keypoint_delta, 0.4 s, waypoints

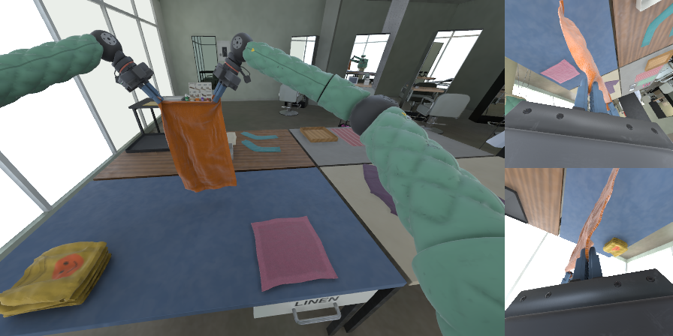R -153 145 741, -56 82 -7, 60 35 -72, 3. L -375 144 714, 57 82 7, 43 -37 82, 6. Base. Head -7 33. Camera 1474, 0 55 83, 100 0 0

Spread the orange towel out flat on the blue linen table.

R473513545502500498497497505 L475512546501498505497502498 B500500500
